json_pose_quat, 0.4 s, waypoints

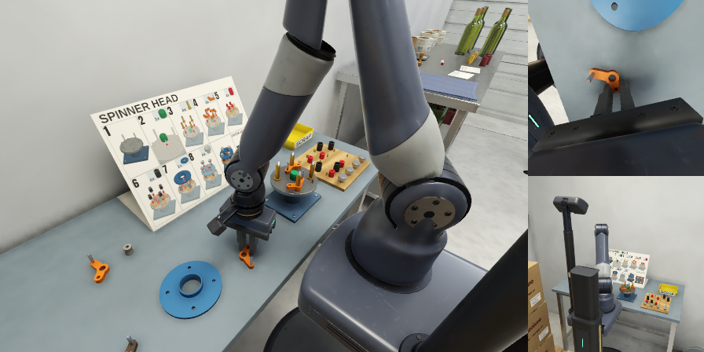R 316 137 814, 0 0 -100, 95 30 0, 15. Base. Camera 43 424 1314, 51 -62 -60, -76 -65 3
{"arm": {"position": [0.316, 0.137, 0.814], "rotation": [0.000, 0.592, 0.806, 0.003], "gripper": 0.015}, "base": [0.000, 0.000, 0.000]}

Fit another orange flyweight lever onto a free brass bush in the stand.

{"arm": {"position": [0.319, 0.129, 0.843], "rotation": [0.000, 0.575, 0.818, 0.002], "gripper": 0.000}}
